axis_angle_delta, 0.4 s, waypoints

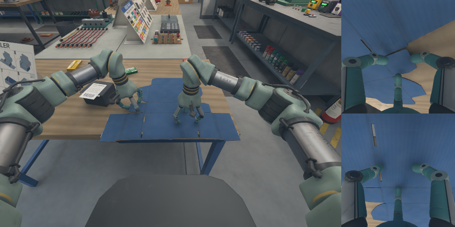R 533 -71 17, 0 1 -100, 47 88 1, 72, tips 0 -45 147, 38 21 147, -38 22 147. L 602 173 16, 1 -20 -98, -1 98 -20, 50, tips 0 37 135, 27 -16 133, -27 -16 133. Base. Head 0 46. Camera 104 2 490, 69 0 -72, 0 -100 0

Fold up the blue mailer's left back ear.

right position: -0.2 -0.1 -1.5; rotation: -0.60 -0.37 0.71 0.7; gripper: 8.3; thumb: 0.0 0.0 0.1; index: 1.2 0.5 0.1; middle: -0.3 0.3 0.1
left position: 0.0 -2.4 4.2; rotation: -0.81 0.17 -0.56 0.6; gripper: 3.4; thumb: 0.0 -1.3 -0.5; index: 0.0 0.0 0.0; middle: 0.0 -0.1 0.0
base: 0.0 0.0 0.0
